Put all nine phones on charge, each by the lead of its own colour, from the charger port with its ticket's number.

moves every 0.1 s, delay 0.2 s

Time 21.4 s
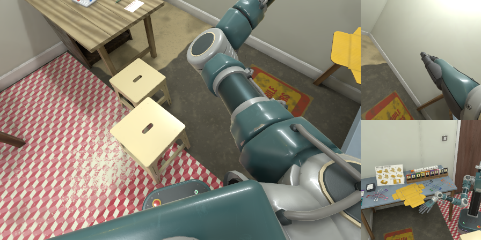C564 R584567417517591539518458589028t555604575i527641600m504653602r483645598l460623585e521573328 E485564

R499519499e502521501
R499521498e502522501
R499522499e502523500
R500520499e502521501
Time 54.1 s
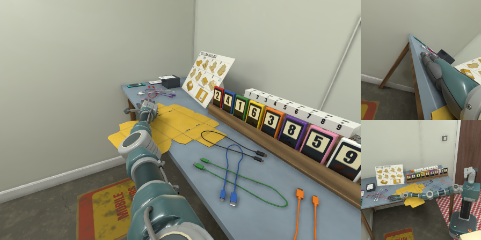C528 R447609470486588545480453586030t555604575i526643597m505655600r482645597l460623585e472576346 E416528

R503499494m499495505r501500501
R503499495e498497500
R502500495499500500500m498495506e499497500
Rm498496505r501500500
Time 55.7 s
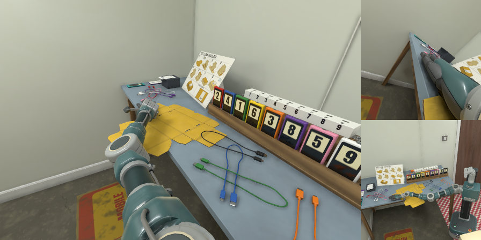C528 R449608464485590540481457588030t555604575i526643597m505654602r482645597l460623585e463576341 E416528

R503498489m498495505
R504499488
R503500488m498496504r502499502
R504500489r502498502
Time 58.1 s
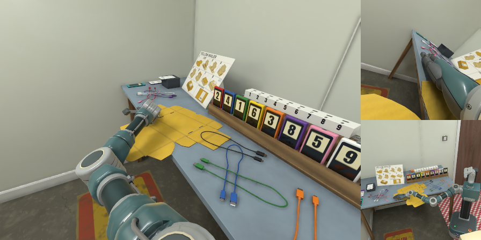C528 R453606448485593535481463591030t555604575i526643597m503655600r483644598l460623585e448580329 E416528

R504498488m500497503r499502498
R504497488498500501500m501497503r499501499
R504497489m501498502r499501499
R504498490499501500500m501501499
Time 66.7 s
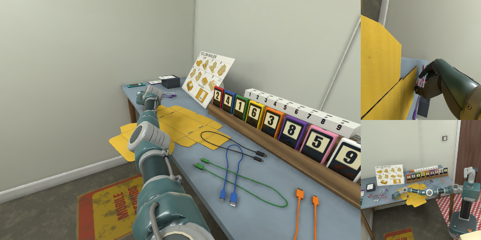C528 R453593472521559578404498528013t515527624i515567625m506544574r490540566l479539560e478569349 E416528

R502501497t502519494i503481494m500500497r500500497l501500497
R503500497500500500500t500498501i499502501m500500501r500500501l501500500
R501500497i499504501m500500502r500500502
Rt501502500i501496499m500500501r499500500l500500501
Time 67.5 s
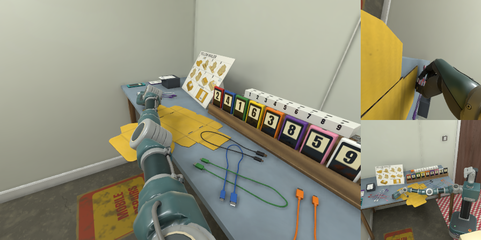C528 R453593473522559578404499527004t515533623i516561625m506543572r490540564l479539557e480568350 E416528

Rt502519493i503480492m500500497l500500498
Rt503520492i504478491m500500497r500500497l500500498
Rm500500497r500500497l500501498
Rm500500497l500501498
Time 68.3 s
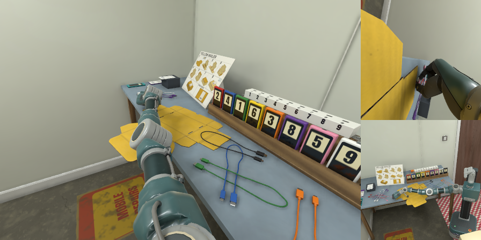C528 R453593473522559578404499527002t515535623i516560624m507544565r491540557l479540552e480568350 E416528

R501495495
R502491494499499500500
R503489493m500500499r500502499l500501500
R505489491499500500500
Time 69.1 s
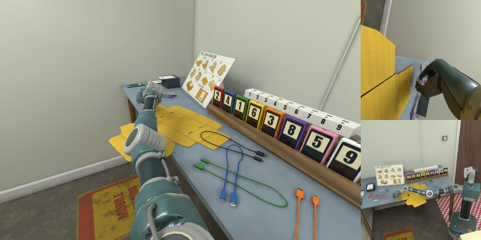C528 R455588469521560577404500527003t515534623i516560624m507545562r490543556l478542551e476571348 E416528

R511497485498499501500
R510497489498499500500
R505498494
hold
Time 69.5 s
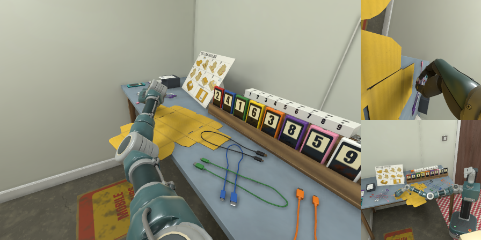C528 R459587464520562576403500526003t515534623i516560624m507545562r490543556l478542551e470576345 E416528

hold
R501499498
hold
hold
hold
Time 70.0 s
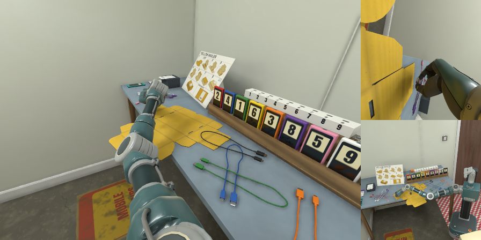C528 R460587463520563575403500525003t515534623i516560624m507545562r490543556l478542551e470576344 E416528

Re503498501
Re503496501
Re502494500
R501500499e502493500
Re502492499
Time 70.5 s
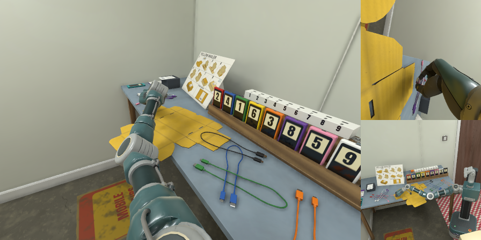C528 R460589463520563575403500525003t515534623i516560624m507545562r490543556l478542551e470578344 E416528

R501500498e503491499
Re503489499
Re503488499
Re503487499
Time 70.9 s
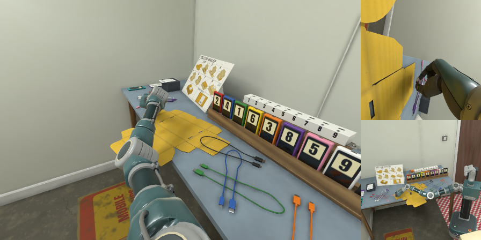C528 R460596463520563575403500525003t515534623i516560624m507545562r490543556l478542551e470581343 E416528

Re504487499
Re504486499
Re504486500
Re505486500
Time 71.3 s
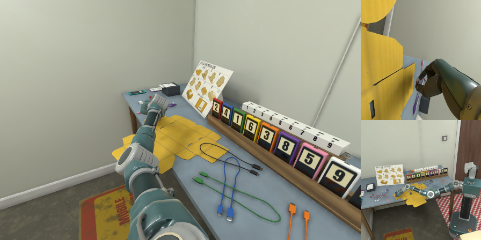C528 R460605463520563575403500525003t515534623i516560624m507545562r490543556l478542551e470586342 E416528

Re505486500
R501499498e506486500
Re506487501
Re505488501
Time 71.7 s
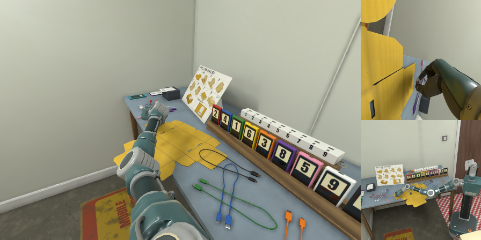C528 R459614463520563575403500525003t515534623i516560624m507545562r490543556l478542551e471589341 E416528

Re505490502
R501498498
Re504494502
hold
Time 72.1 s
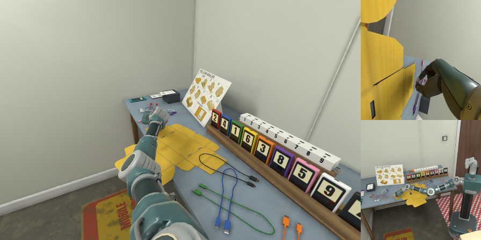C528 R459619463520563575403500525003t515534623i516560624m507545562r490543556l478542551e471591341 E416528

hold
hold
hold
hold
hold
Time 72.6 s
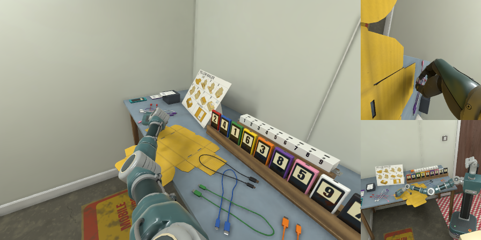C528 R460620463520563575403500525003t515534623i516560624m507545562r490543556l478542551e471591341 E416528

R507497499499498501500
R514497499499496501500
R523497499498495501500
R526498496498493500500t504520492
R530498495498493500500
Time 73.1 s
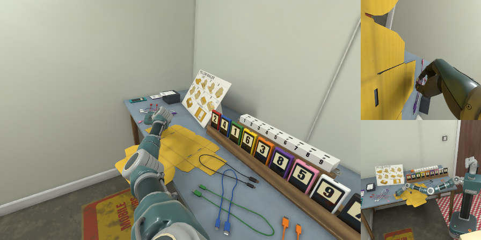C528 R464620463516565575402500521003t515534623i516560624m507545562r490543556l478542551e475590343 E416528

R530498492497493501500
R530498490497493501500
R529498487498493500500
R525499483498494500500
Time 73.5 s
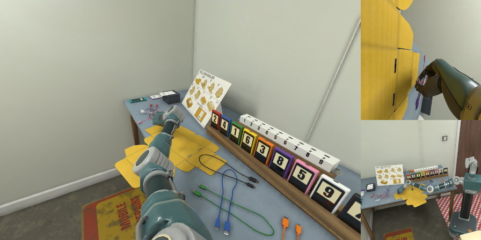C528 R476619461507567574401499510003t516534623i516560624m507545562r490543556l478542551e482590345 E416528

R523498481497495500500e505502501
R519499480497495500500
R516499482497495500500
R512499484498496500500
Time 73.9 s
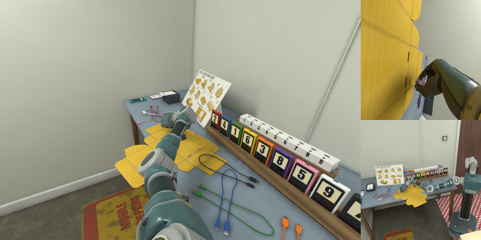C528 R485619454501569572400499502002t516535623i516560624m507545562r490543556l478542551e484592345 E416528

R509498488499498500500
R504499492
Rt502520492
R501499499
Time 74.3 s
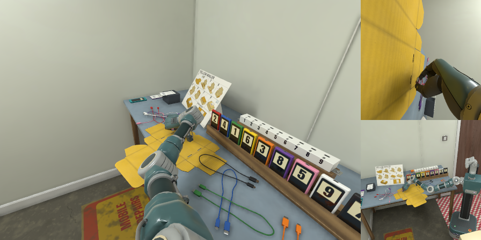C528 R489619449498571571400500498002t516535623i516560624m507545562r490543556l478542551e484594344 E416528

R501499499
hold
hold
R500499500
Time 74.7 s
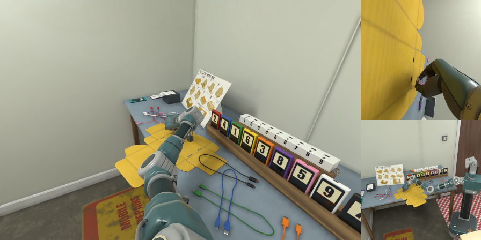C528 R489619449498571571400500498002t516535623i516560624m507545562r490543556l478542551e484594344 E416528

hold
R501498500
hold
hold
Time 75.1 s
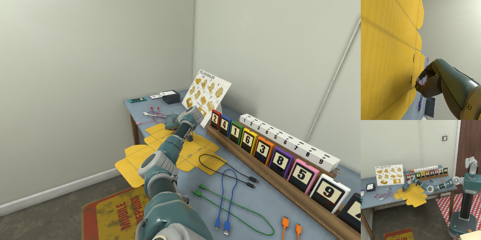C528 R489619450499571571400500498002t516535623i516560624m507545562r490543556l478542551e484594344 E416528

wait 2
R503497495t501520493
R505495491
R508494487
R511493484500501500500
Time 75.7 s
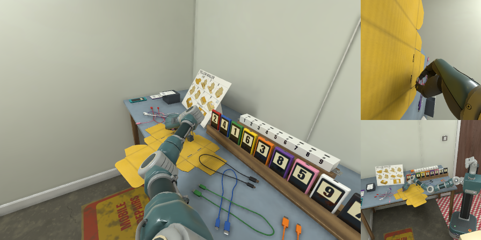C528 R490618448499571571400500498003t515534623i516560624m507545562r490543556l478542551e484594344 E416528

R513494481500502500500
R513495479500503500500
R512497478500503500500
R513497478500503500500
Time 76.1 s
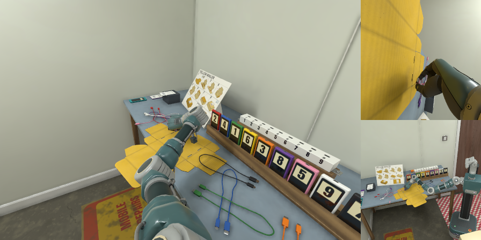C528 R494616441500570571400500501003t514534624i516559624m507545562r490543556l478542551e481598341 E416528

R513498478e494506494
R512499478499502500500e494505495
R510500480e495505495
R509500483
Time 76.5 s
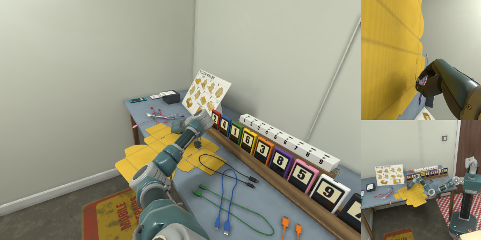C528 R500616433503570571400500504003t514534624i516559624m507545562r490543556l478542551e477601338 E416528

R506499490
hold
R501499499
hold
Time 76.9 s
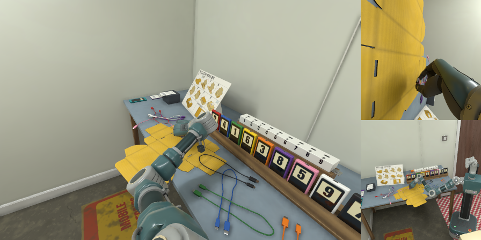C528 R502616429503571571400500505003t514534624i516559624m507545562r490543556l478542551e476603337 E416528

Rt504520492
hold
hold
hold
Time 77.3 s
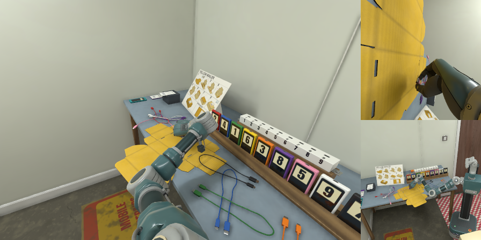C528 R502616429503571570400500505003t515534624i516560624m507545562r490543556l478542551e477603337 E416528

hold
hold
hold
hold
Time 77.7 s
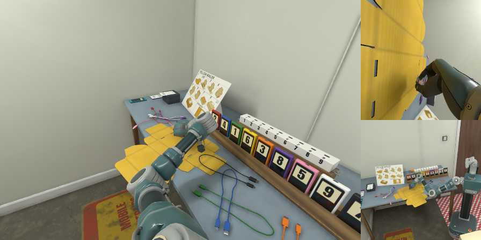C528 R502616429503571570400500505003t515534623i516560624m507545562r490543556l478542551e477603337 E416528

hold
hold
hold
hold
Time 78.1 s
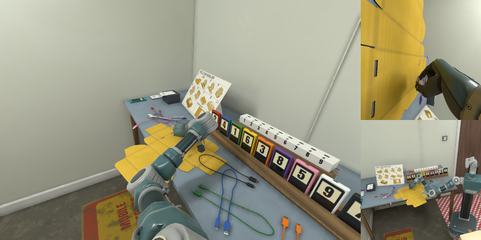C528 R502616429503571570400500505003t515534623i516560624m507545562r490543556l478542551e477603337 E416528

hold
R501497499
R501492499e501493500
R501485499e500485500
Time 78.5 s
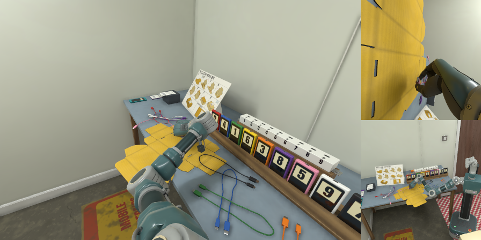C528 R502616429503571570400500505003t515534623i516560624m507545562r490543556l478542551e477603337 E416528

R501478498e501480500
R501473498e501477501
R501474499e501477501
R501477499e501479501
